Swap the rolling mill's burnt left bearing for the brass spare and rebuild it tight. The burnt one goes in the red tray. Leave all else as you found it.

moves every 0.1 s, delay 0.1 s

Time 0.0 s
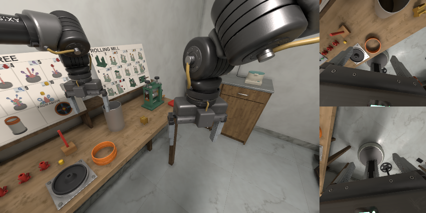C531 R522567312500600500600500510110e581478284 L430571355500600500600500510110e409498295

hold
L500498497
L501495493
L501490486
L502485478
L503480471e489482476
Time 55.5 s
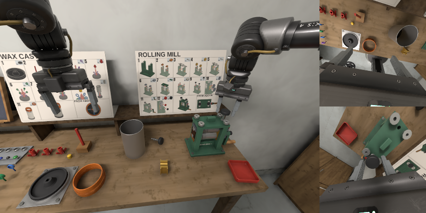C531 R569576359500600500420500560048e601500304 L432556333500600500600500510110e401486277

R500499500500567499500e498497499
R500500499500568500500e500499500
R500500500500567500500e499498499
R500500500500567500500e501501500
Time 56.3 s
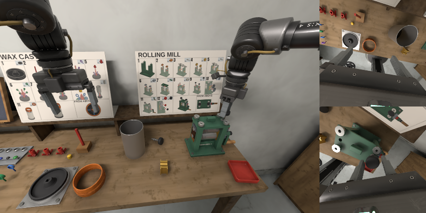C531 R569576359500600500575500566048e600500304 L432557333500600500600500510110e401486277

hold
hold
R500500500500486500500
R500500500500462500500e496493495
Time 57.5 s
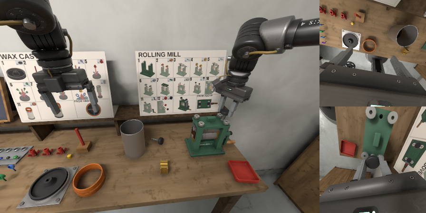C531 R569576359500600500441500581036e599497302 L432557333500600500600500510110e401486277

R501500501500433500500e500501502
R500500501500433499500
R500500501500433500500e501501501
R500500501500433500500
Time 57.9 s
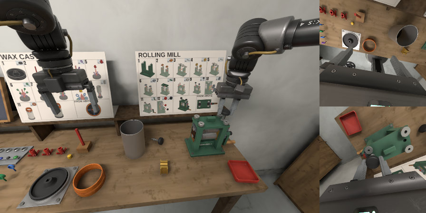C531 R569576359500600500400500504036e598497303 L432557333500600500600500510110e401486277

R500500501500433500500e500502501
R499500501500433500500
R499500501500433500500e501502501
R499500501500432500500
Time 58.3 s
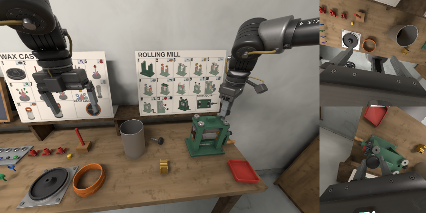C531 R569575359500600500435500424036e598497302 L432556333500600500600500510110e401486277

R499500501500433500500e502502502
R499500501500433500500
R499500501500432500500e501501500
R499500500500432501500
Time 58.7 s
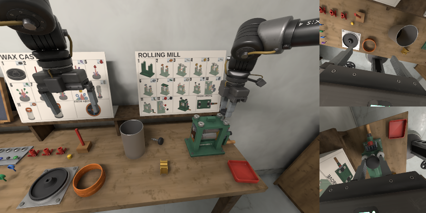C531 R569576359501600500529500404036e598497303 L432557333500600500600500510110e401486277

R499500500500446501500
R499500500500470500500
R499500500500490500500
R500500500
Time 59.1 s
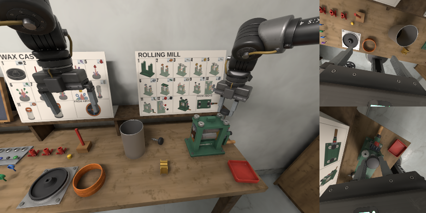C531 R569575359500600500571500429036e597496302 L432557333500600500600500510110e401486277

hold
R500500500500501500512
hold
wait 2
R500500500500504500500
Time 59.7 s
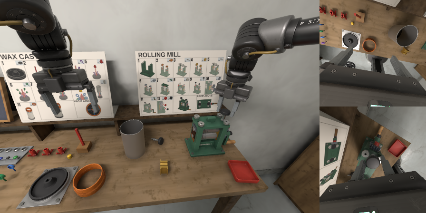C531 R569575359500600500571500429048e597496302 L432557333500600500600500510110e401486277

R500500500500525500500
R500500500500548500500
R500500500500562500500
R500500500500566500500
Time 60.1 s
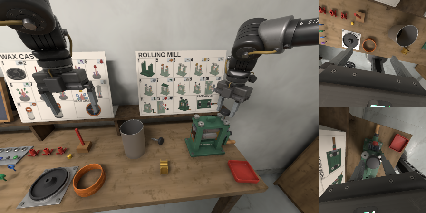C531 R569575359500600500546500411048e598497303 L432557333500600500600500510110e401486277

R500500500500566500500e505507504
R500500499500567500500e503503501
R500500499501567500500e501500499
R499500499501567500500e500499499
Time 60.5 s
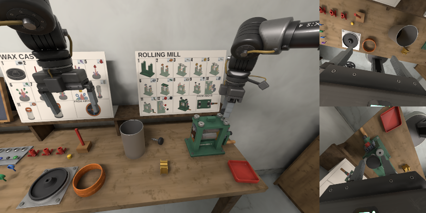C531 R569576359500600500460500408048e600500304 L432557333500600500600500510110e401486277

R500500500500567500500
R500499500500567500500e499499500
R500500500500567500500
R500500500500567500500e498497498
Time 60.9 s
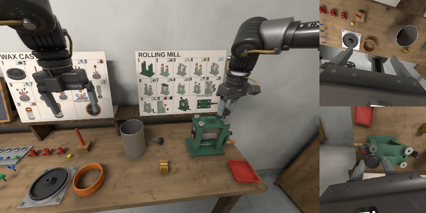C531 R569575359500600500403500474048e601500304 L432557333500600500600500510110e401486277

R500500500500567500500
R500499500500567500500e498497499
R500500500500567500500
R500500500500567500500e498497498
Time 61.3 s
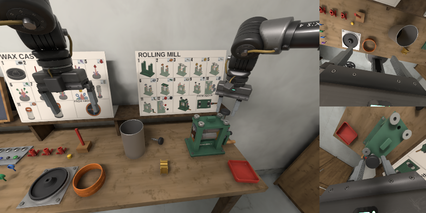C531 R569575359500600500420500560048e601500304 L432557333500600500600500510110e401486277

R500500499500567500500
R500499499500567500500e498498499
R500500500500567500500e500500500
R500500500500567500500e498497499
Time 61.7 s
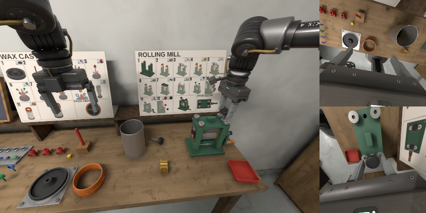C531 R569575359500600500497500600048e601500304 L432556333500600500600500510110e401486277

R500500500500567500500e500500500
R500500500500563500478
R500500500500542500500
R500500500500519500500
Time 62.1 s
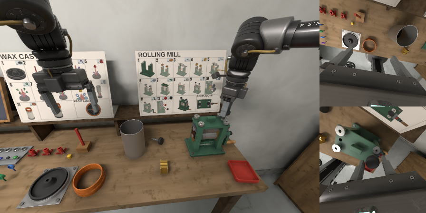C531 R569575359500600500575500566048e601500304 L432556333500600500600500510110e401486277

hold
R500500500500496500500
R500500500500474500500
R500500500500451500500e495491495
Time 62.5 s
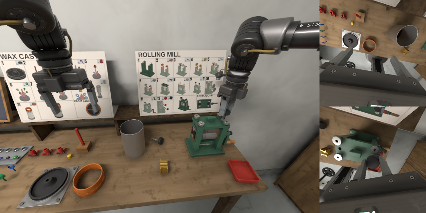C531 R569575359500600500584500554036e601501305 L432556333500600500600500510110e401486277

R500500500500437500500
R500500500500434500500
R501500500500434500500
R501500500500433500500
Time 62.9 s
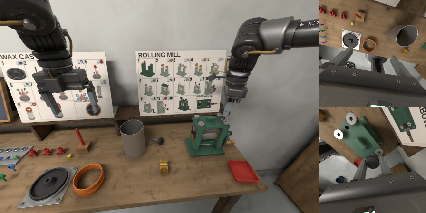C531 R569575359500600500526500596036e599498303 L432557333500600500600500510110e401486277

R501500500500433500500e499500500
R500500500500433500500
R500500500500433500500e501502502
R500500501500433500500
